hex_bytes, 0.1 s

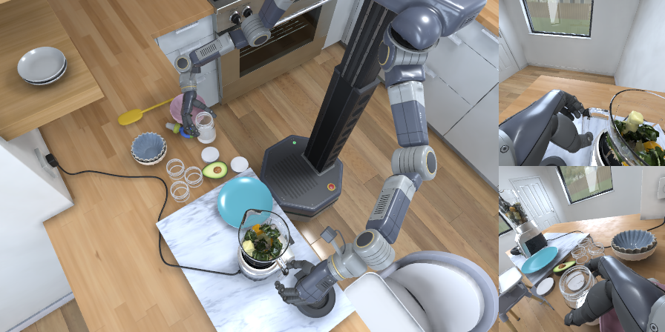R -137 1122 731, 67 57 -48, -59 1 -81, 89, tips 15 -5 124, 21 97 126, 4 100 125, -12 100 122, -28 100 105. L 117 894 133, -54 79 29, 47 0 88, 36, tips 15 -21 124, 21 -72 125, 4 -72 125, -12 -73 122, -28 -74 109. Camera 1210, 3 90 44, 100 -3 0

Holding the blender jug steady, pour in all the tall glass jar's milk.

8008008008008008002A88008008007FF7DD8058007ED8008007EC8008007F4800800800800800800800B328008008008008128008008138008008138007FF814800
